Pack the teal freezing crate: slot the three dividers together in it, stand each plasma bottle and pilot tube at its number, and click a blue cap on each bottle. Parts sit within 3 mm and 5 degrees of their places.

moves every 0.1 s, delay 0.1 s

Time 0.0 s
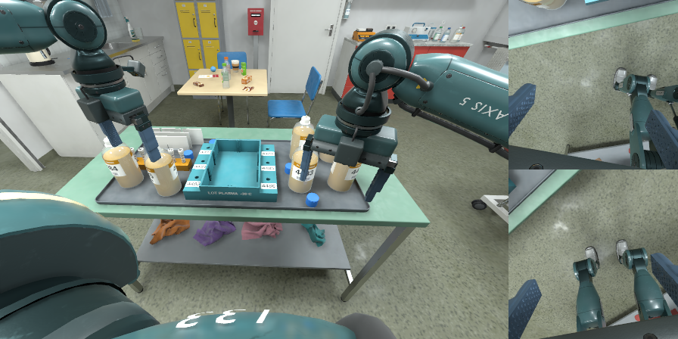C540 R540567318500600500589500455110e596531273 L437561337500600500589500455110e386506282 E527540

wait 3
L499501500500499499500
L498503500499498497500e496508499
L498503500499497496500e494512499
L498504501499496496500e493514499
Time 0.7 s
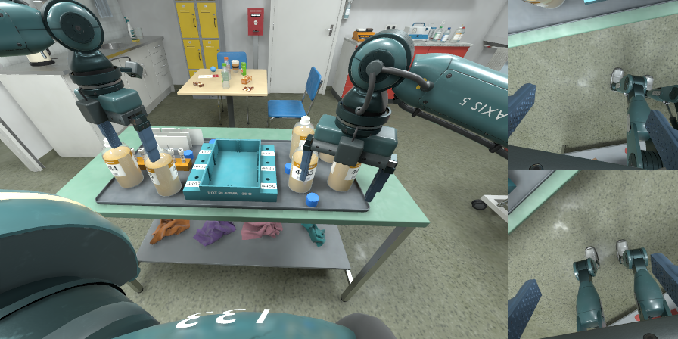C540 R540567318500600500589500455110e596531273 L437562337503600499590497457110e385507282 E527540

L498505501499496496500e493515500
L499507500498496495500e493517500
L501508501498496494500e493520501
L503508501498497493500e493523502
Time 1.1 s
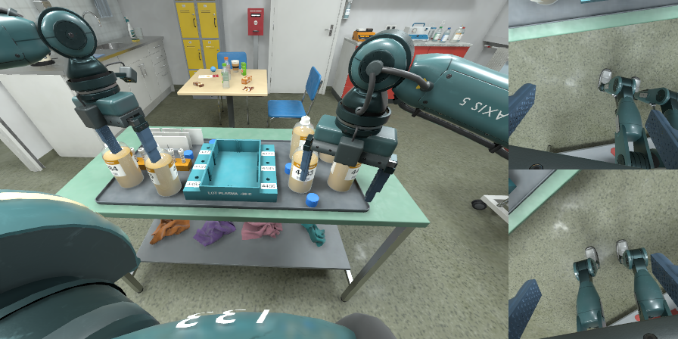C540 R540567318500600500589500455110e596531273 L436565338510599497592490463110e382514282 E527540

L506508502498498493500e495524506
L508509502497498493500e496526508
L511510503496498493500e498525510
L514509504497499494500e501524514
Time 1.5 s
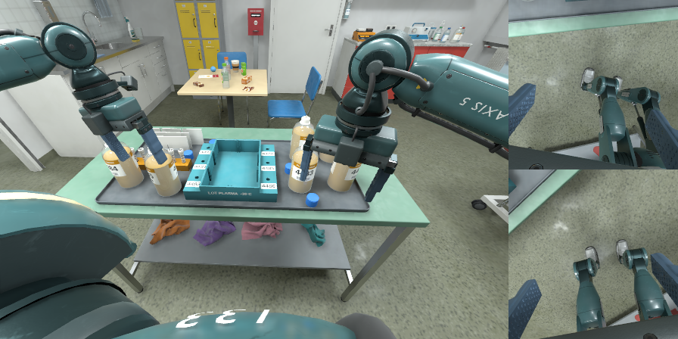C540 R540567318500600500589500455110e597531273 L439569338521598494592478467110e380524284 E527540

L516507504497500495500e503521516
L519506504497502495500e505520519
L521505504497503496500e507517520
L523502505498503497500e509513522
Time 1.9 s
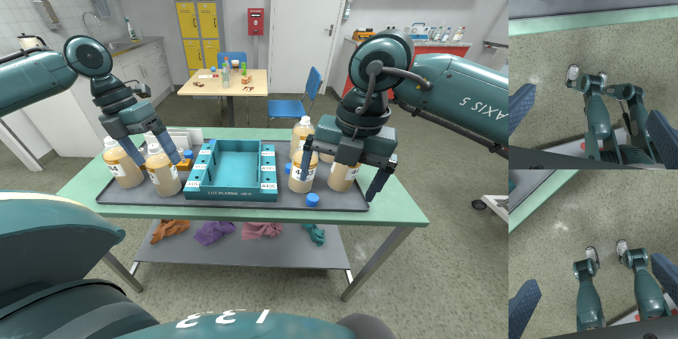C540 R540567318500600500589500455110e597531273 L447572340529595489589469467110e381534291 E527540

L523501504498503499500
L523498504499504500500
L522496505500505502500
L521494505501505503500
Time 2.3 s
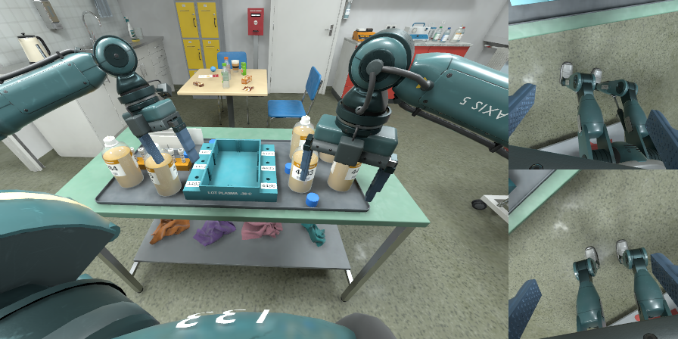C540 R540567318500600500589500455110e596531273 L457571342529594485587467463110e386539301 E527540

L520493505502504504500
L517491505502503505500
L514490505503503506500
L512490505504502507500
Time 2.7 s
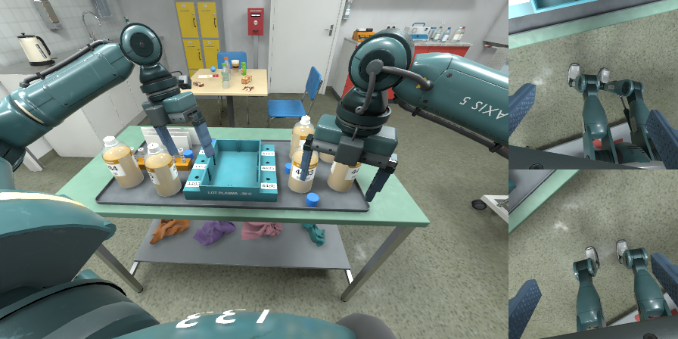C540 R540567318500600500589500455110e596531273 L465568344522597486587474457110e394543312 E527540

L510489505504501507500
L507488506504501506500
L505488505504501506500
L503489505504500507500
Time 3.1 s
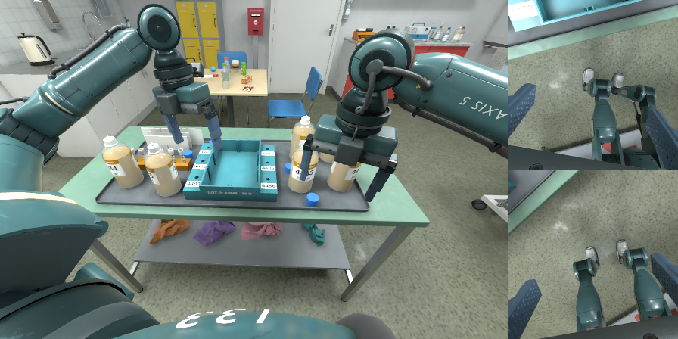C540 R540567318500600500589500455110e596531273 L469563347512599491588486454110e403543320 E527540

L502489504505499506500
Re501500500 L501490504504499505500e488430483
L500492503503499504500e486417476
L496493504503498504500e488431477
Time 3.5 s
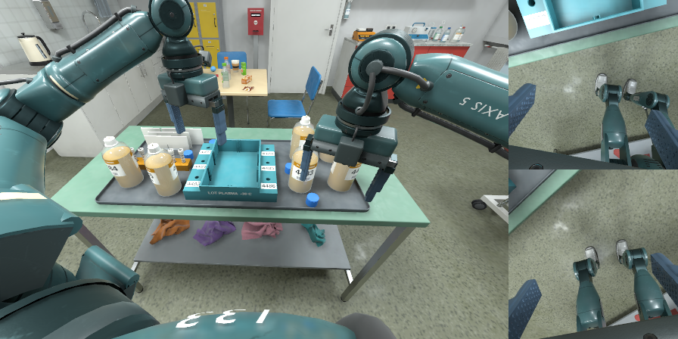C541 R540567318500600500589500455110e597532273 L471559348504600497588496452110e406537322 E527540

L492493505503496503500e491450480
L492494505502496502500e494469486
hold
hold
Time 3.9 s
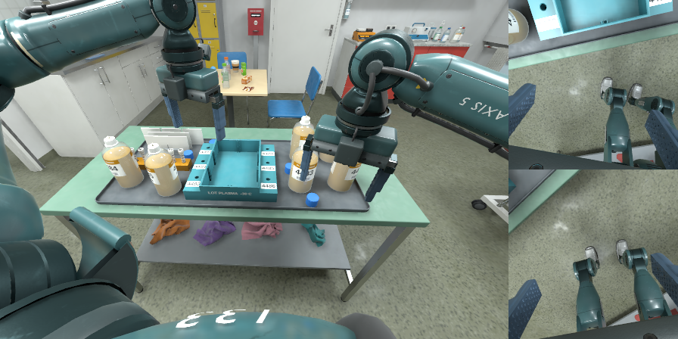C540 R540567318500600500589500455110e597532273 L470557349500600500589500455110e404519317 E527540

R509499495e509494493
R519497488e519486484
R532495479e530482473
R543494473e537487464
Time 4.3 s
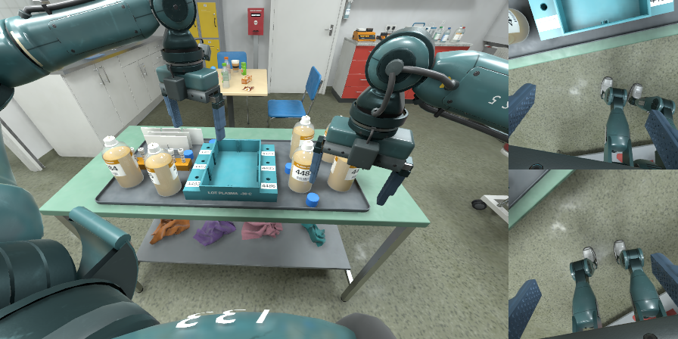C540 R546566314501600500589500455110e601528269 L469557349500600500589500455110e404518317 E527540

R549494469e539495458
R551493467
R551492467
R552493467
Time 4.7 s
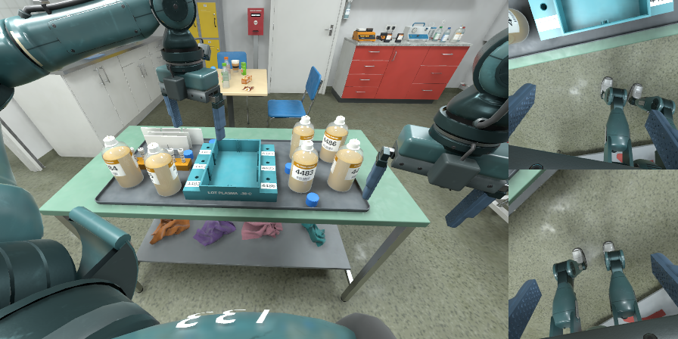C540 R567563301500600501589500455110e617526252 L469557349500600500589500455110e404518317 E527540

R552493467
R552493467
R552493467
R551493468e511504449
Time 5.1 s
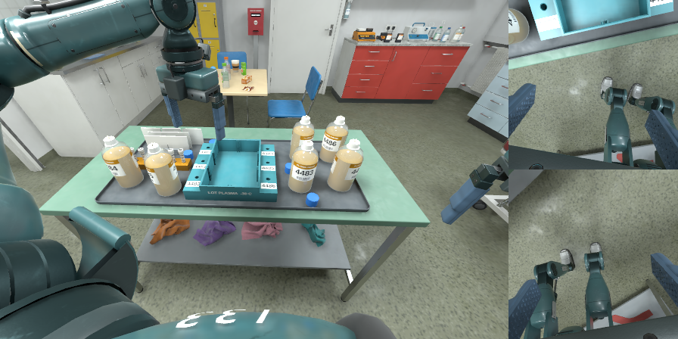C540 R589560286500600501589501455110e628529230 L469557349500600500589500455110e404518317 E527540

R550493468e507504451
R547493470e503504458
R536495477
R524497485499501499500
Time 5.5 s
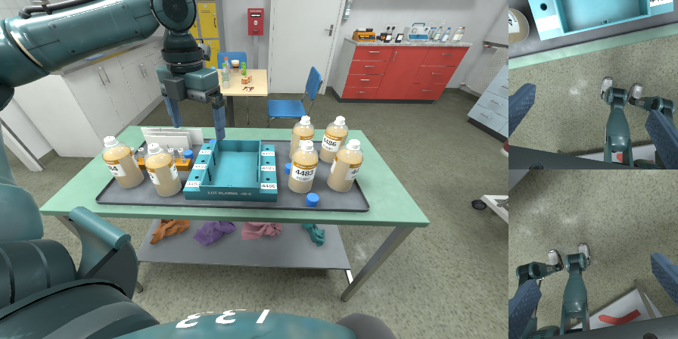C540 R610558273499600501589501455110e631531209 L469557349500600500589500455110e404518317 E527540

R512499493 L499500500
hold
R500500501500500500500
hold
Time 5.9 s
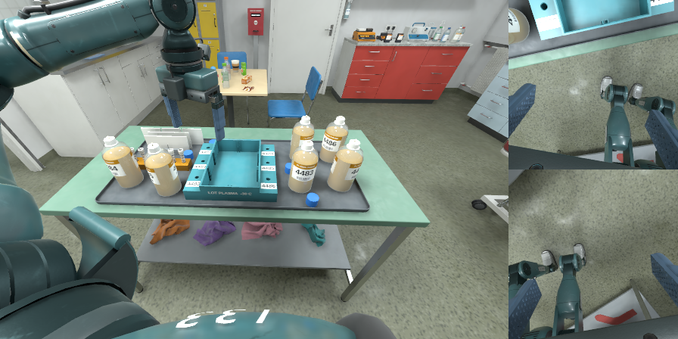C540 R614557270500600500589500455110e631532203 L469557349500600500589500455110e404518317 E527540

hold
B505503505
B514508513
B524515521
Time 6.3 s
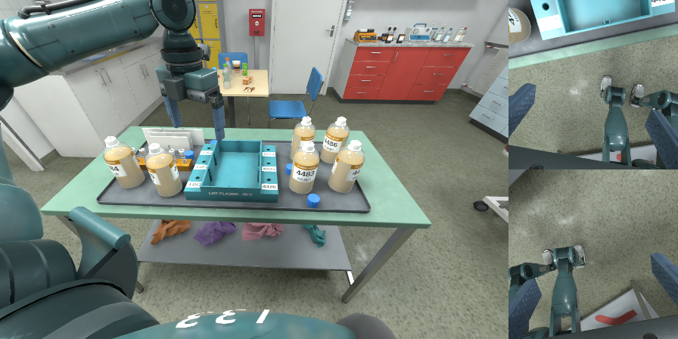C540 R614557271500600500589500455110e631532203 L469557349500600500589500455110e404519317 E527540

B533521529
B540526537
B546530543
B551533547
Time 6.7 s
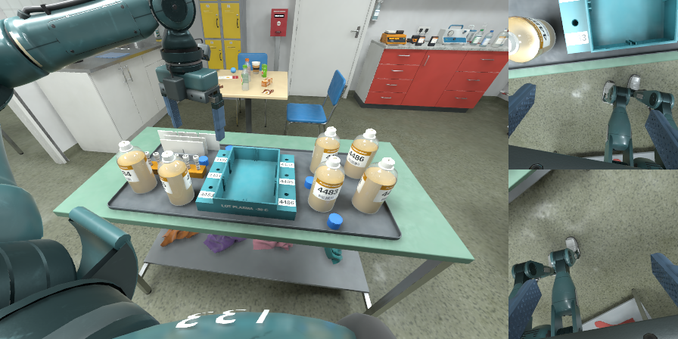C540 R614557270500600500589500455110e631532199 L469557349500600500589500455110e405518315 E527540

B554535549
B555535551
B554535550
B552534548
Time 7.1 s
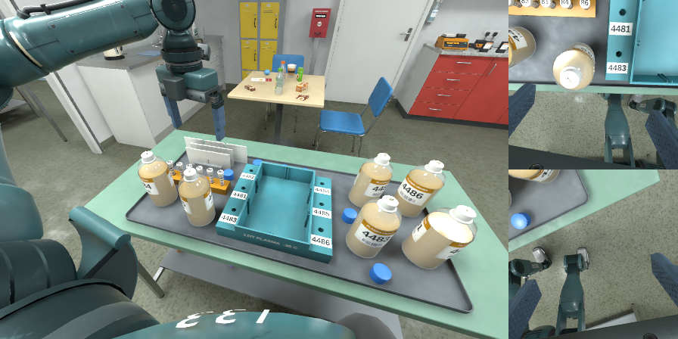C541 R614557270500600500589500455110e631532197 L469557349500600500589500455110e406518315 E527540

B548531544
B542527539
B534522532
B526517525
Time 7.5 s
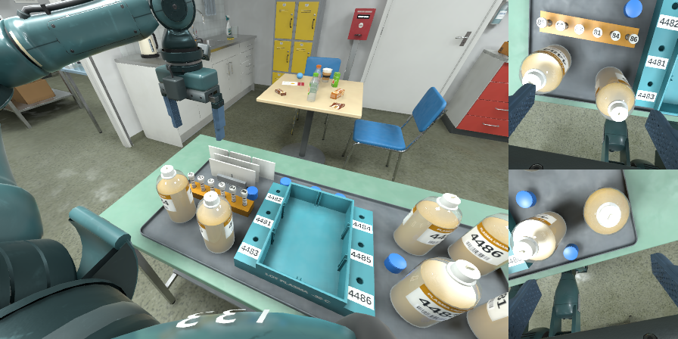C541 R614557270500600500589500455110e631532199 L469557349500600500589500455110e405518315 E527540

R500499498 B518511517
B508505507
hold
hold
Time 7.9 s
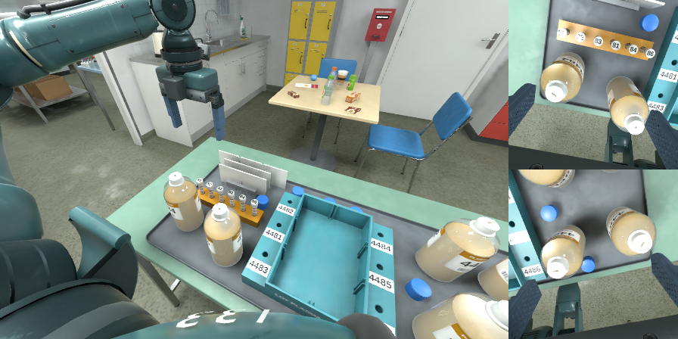C541 R614557270500600499589500455110e632532203 L469557349500600500589500455110e404518316 E527540

R500500499
hold
hold
hold
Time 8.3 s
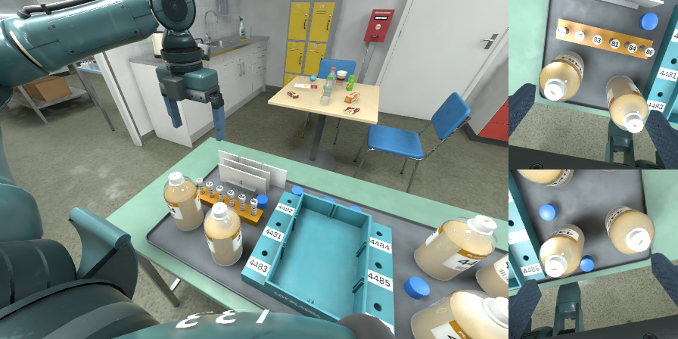C540 R614557270500600500589500455110e631532204 L469557349500600500589500455110e404518317 E527540

E499500
E485503
E458507
E428512
E409516
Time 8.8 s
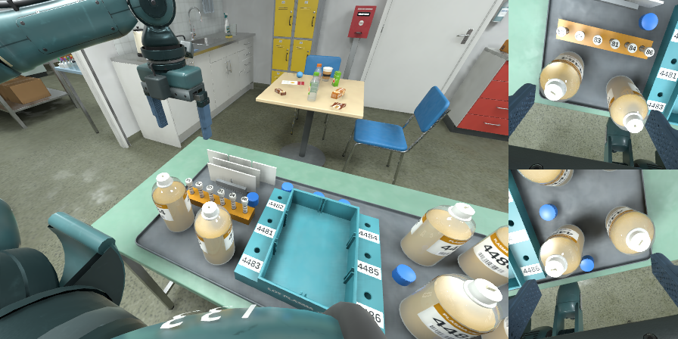C541 R610557281500600500593500464110e633531216 L458557346500600500593500464110e396518307 E522541

E411515
E435511
hold
hold
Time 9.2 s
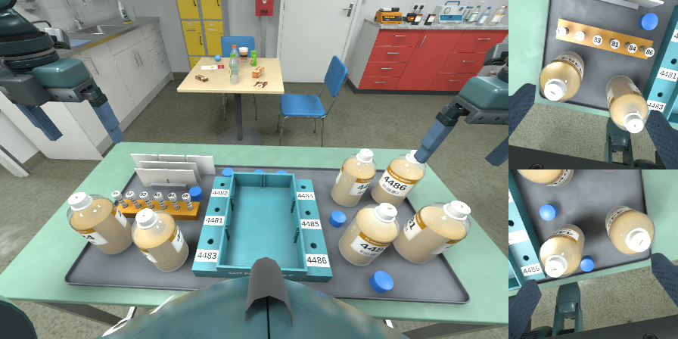C545 R586556316500600500600500497110e630530263 L421555325500600500600500497110e376517267 E502545

hold
hold
hold
hold
L500496504500499500460
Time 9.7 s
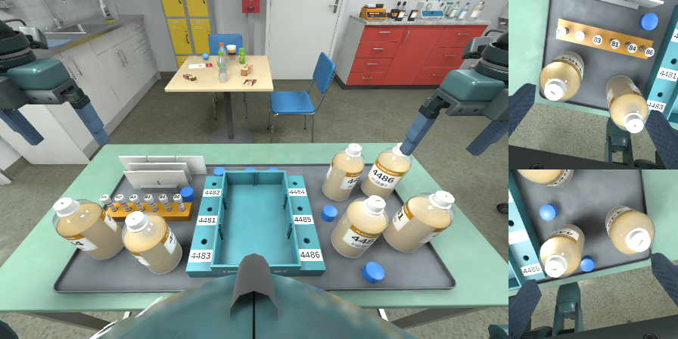C545 R583556318500600500600500500110e629530267 L418555323500600500600500500110e375517264 E500545

L501493510500497500460
L502501520501491500460
L503514530502483500460
L502524535502476501460
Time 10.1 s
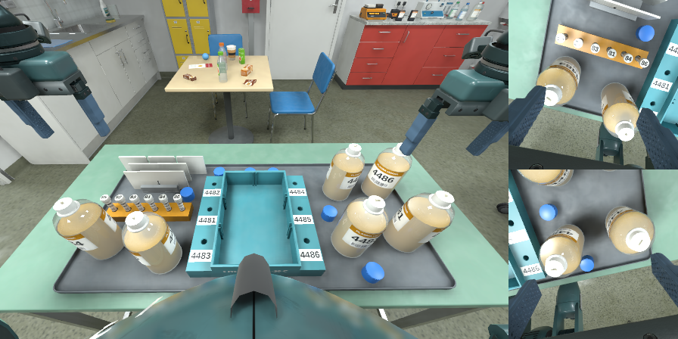C545 R583556318500600500600500500110e629530267 L419555329500600501599500510087e376515267 E500545

L503528536502471501460
L503529535503468501460e514499522
L502530534503468501460e515500522
L502531534503468501464e517503524
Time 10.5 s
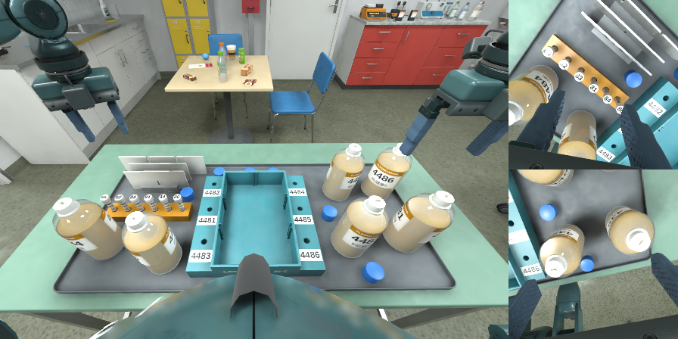C545 R583556318500600500600500500110e629530267 L420568344497600503586501552051e382515277 E500545

L502532534503468502500e520504526
L502531535503468503500
L502531534503468502500
L502532533502468502500
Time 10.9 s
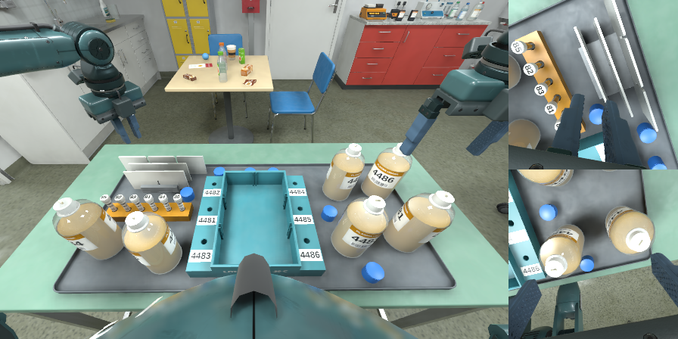C545 R583556318500600500600500500110e629530267 L420581359492600503552501585019e391517288 E500545

L501533531502468503500
L502535529501471503500
L502536526501475502500
L501531518501484501500
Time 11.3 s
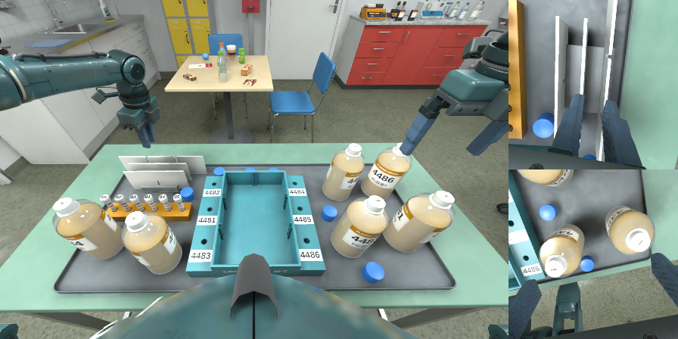C545 R583556318500600500600500500110e629530267 L421596372487599500509502600019e404525300 E500545

L500522509501493501500
L500511503
hold
hold
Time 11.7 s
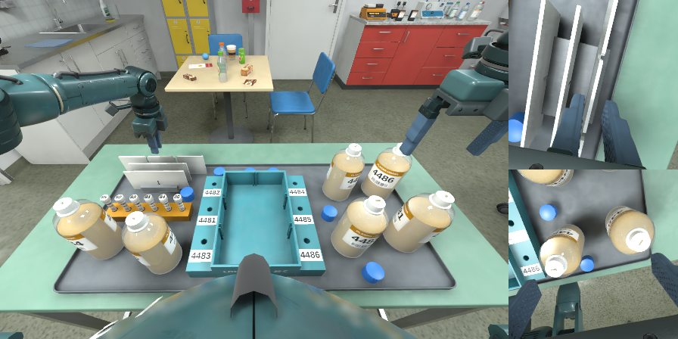C545 R583556318500600500600500500110e629530267 L421604375486599499499501600019e411532305 E500545

hold
L500507500e502500501
L500514500
L501521500
L501525500
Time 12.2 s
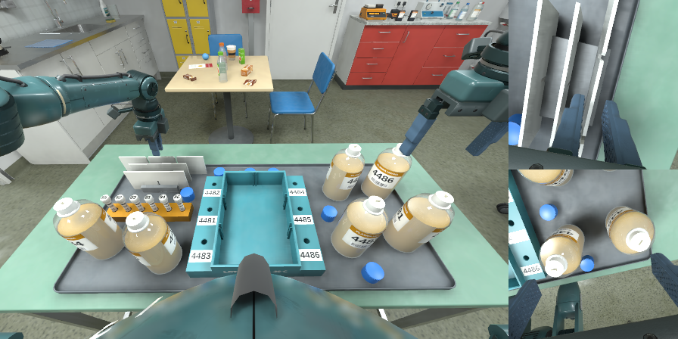C545 R583556318500600500600500500110e629530267 L421607375486599499499501600019e411532306 E500545

L501523500
L500517500
L500509500
hold
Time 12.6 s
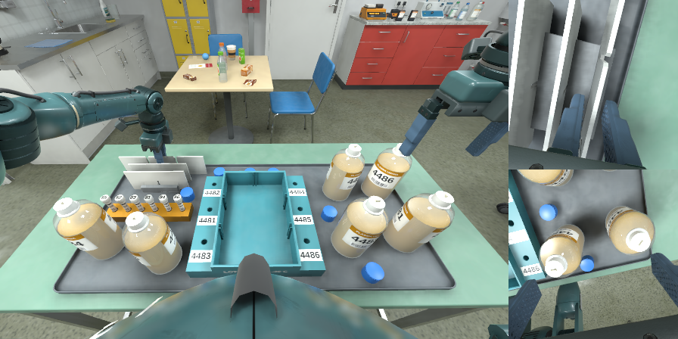C545 R583556318500600500600500500110e629530267 L421617375486599499499501600019e412538306 E500545

hold
L500500500
L500500500500500500481
hold
hold
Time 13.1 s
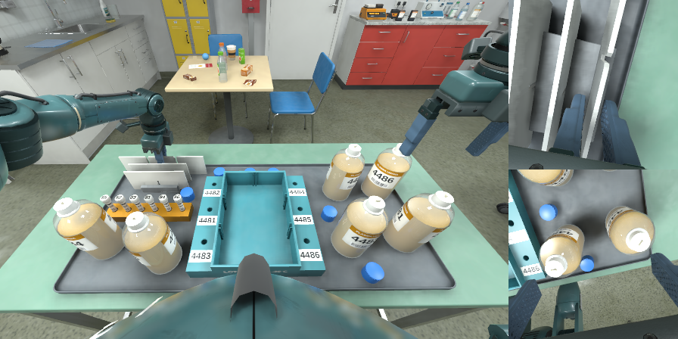C545 R583556318500600500600500500110e629530267 L421617375486599499499501600013e413538306 E500545

hold
L500498500
L500491500
L500481500
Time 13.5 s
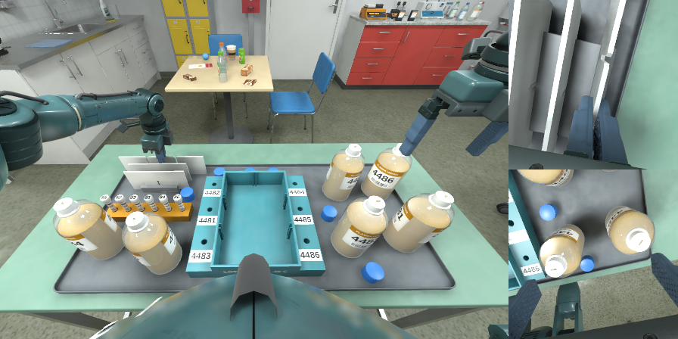C545 R583556318500600500600500500110e629530267 L421617375486599499499501600003e413538306 E500545

L500470500
L501461500500503500500e496476496
L504453498500509500500
L510450494500516500500
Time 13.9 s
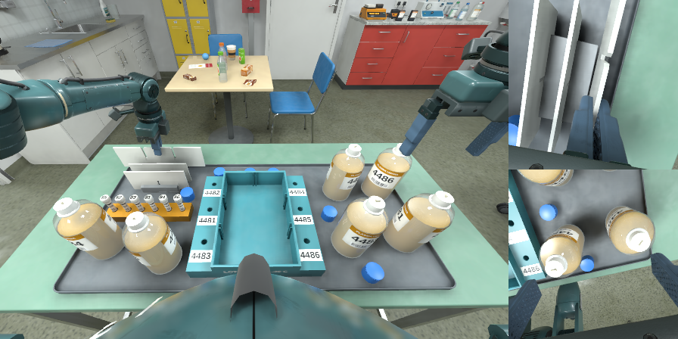C545 R583556318500600500600500500110e629530267 L421605375486599500501500600003e411531305 E500545

L523461485500522501500
L537476477500525501500
L547490471500527501500e495483493
L551497469499528500500e499486495
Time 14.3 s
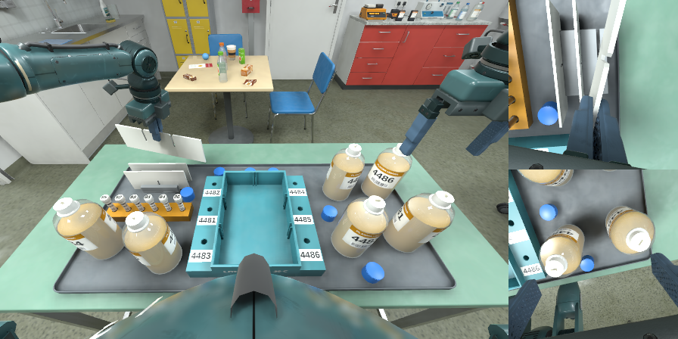C545 R583556318500600500600500500110e629530267 L431589370486599505531500595003e406521301 E500545

L552500468499528500500e503491499
L553500468500528500500e507494502
L553500468501528500500e510493503
L553500468500528500500e514493505
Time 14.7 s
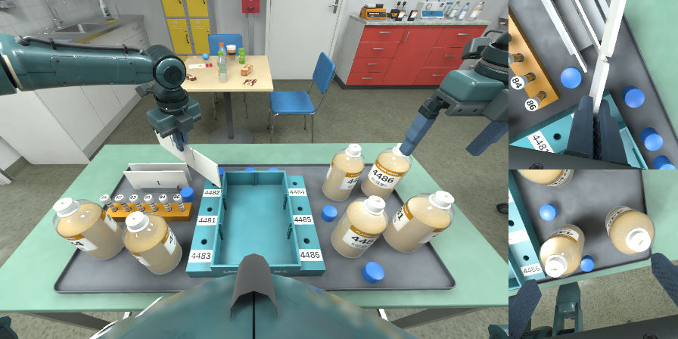C545 R583556318500600500600500500110e629530267 L454588356489599510568500574003e407516300 E500545

L553500468500529500500e518494507
L553500468500529500500
L553499468501528500500
L552501468501527500500
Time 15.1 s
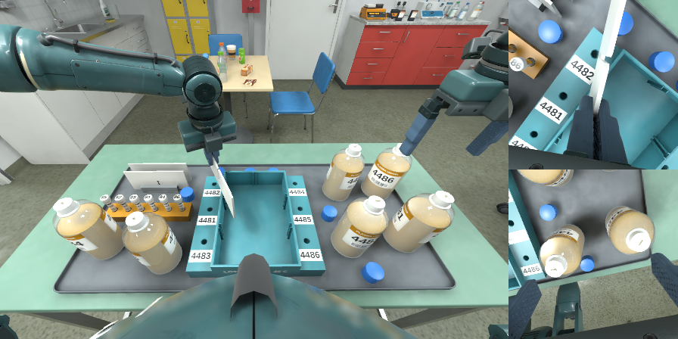C545 R583556318500600500600500500110e629530267 L477587342494599515592499538003e415513303 E500545

L548507470500523500500e531501510
L542514474500517500500e531503509
L527519483500510500500e521506507
L512520492
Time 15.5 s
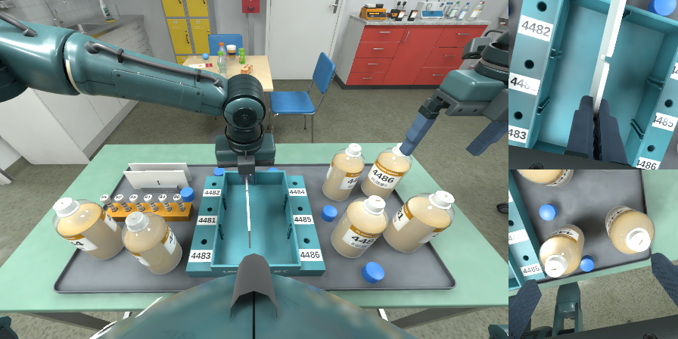C545 R583556318500600500600500500110e629530267 L498590329500598517600499505003e428513307 E500545

L503513498
L500504500500500499500
L500500500
hold
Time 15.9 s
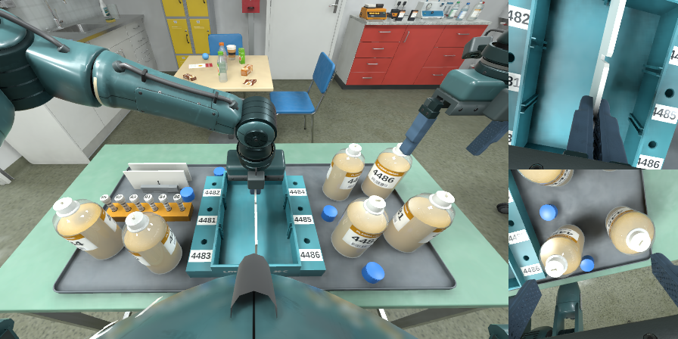C545 R583556318500600500600500500110e629530267 L501596327501599517600499501003e431516308 E500545

hold
L500504500
L500509500
L500510500
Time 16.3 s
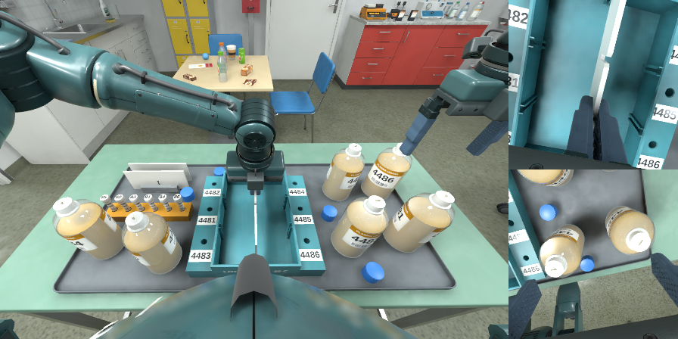C545 R583556318500600500600500500110e629530267 L501597327501599517600499501003e431517309 E500545

L500508500
L500505498
L500503496
L500505497
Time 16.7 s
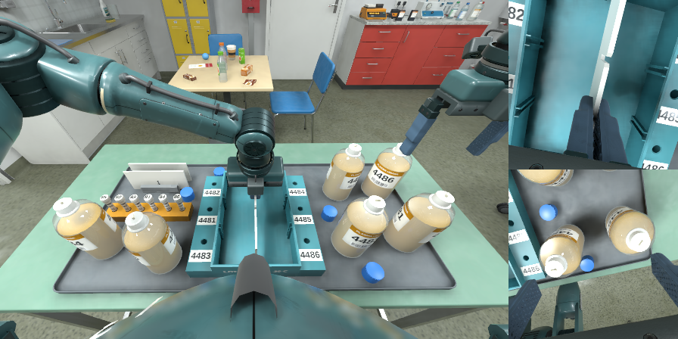C545 R583556318500600500600500500110e629530267 L502600326501599517600499501003e431519309 E500545

L500508499
L500512501499500500500
L500515501498500500500
L500520502497500500500
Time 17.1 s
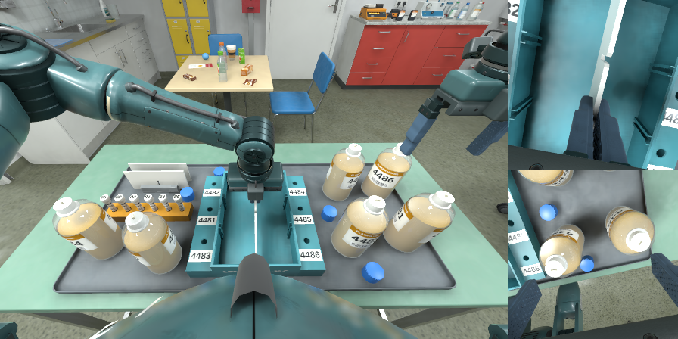C545 R583556318500600500600500500110e629530267 L502604326501599516600499501003e432521310 E500545

L500523502e504512503
L500521501499500500500e504509502
L500517500499500500500
L500512500
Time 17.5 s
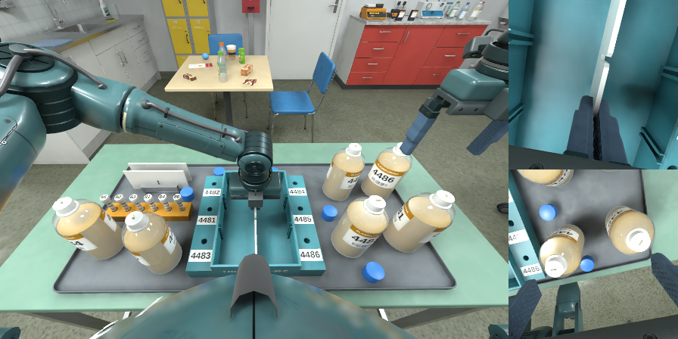C545 R583555318500600500600500500110e629530267 L501613326501599514600499501003e433525311 E500545

L500506501
L500502500
hold
hold
L500501500500500500516
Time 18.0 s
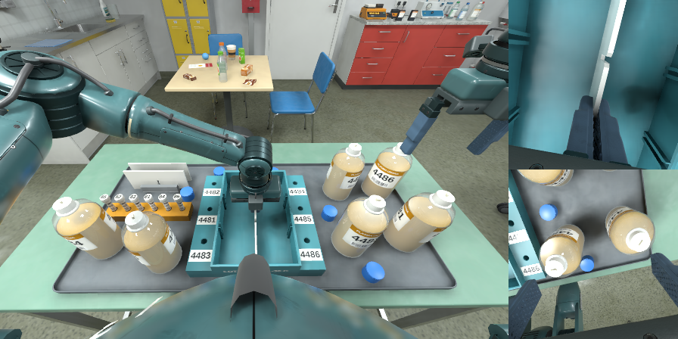C545 R583555318500600500600500500110e629530267 L502616326501599513600499501003e434528312 E500545

hold
hold
hold
L500495500
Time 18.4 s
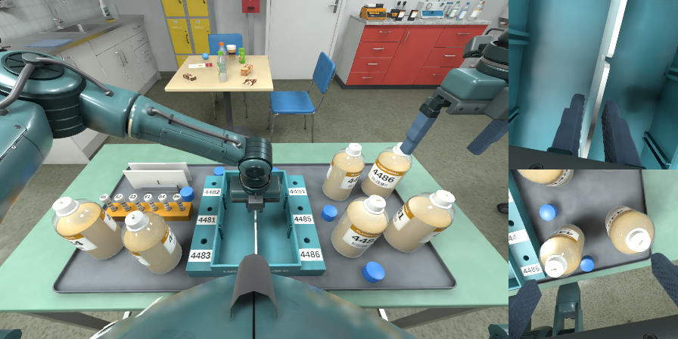C545 R583555318500600500600500500110e629530267 L502616326501599513600499501019e434528312 E500545

L499487500
L498478501
L496471502500501500500
L486471506499507500500
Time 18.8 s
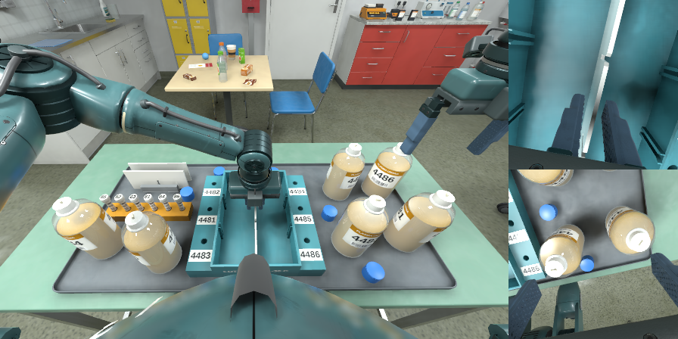C545 R583555318500600500600500500110e629530267 L501611327501599513600499501019e433525311 E500545

L472476512498515500500e467486490
L461484517498523500500
L456490519498528501500
L455494520497531502500
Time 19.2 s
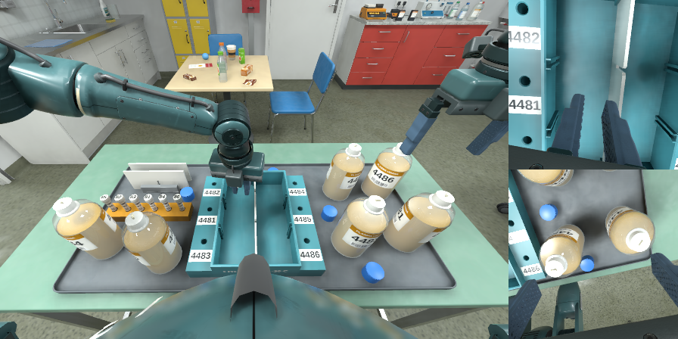C545 R583555318500600500600500500110e629530267 L490601332504599511598498481019e420520307 E500545

L454497520497532502500
L454498520498532502500e471506486
L453498519498532502500e475504486
L454498520498532502500e480505488
